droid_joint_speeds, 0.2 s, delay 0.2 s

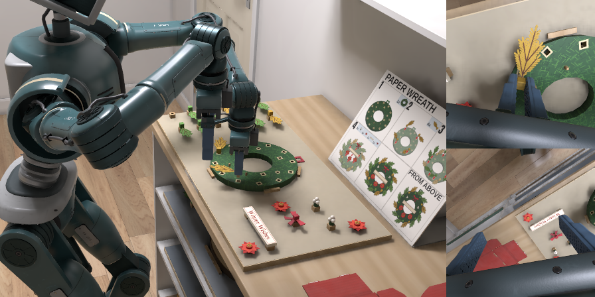R joints 127 57 -97 114 -62 103 -120, 363 -235 1150, 0 0 -100, 0 100 0, 110. L joints 93 21 -103 96 91 -78 70, 441 43 912, 0 0 -100, 9 100 0, 13. Torso joints 397. Base. Camera 373 -1370 1778, 2 87 -50, 100 0 3

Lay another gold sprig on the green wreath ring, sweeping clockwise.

[0.00, 0.00, 0.00, 0.00, 0.00, 0.00, 0.00, 0.00, 0.00, 0.00, 0.00, 0.00, 0.00, 0.00, 0.00, 0.89, 0.000, 0.000, 0.000, 0.00]
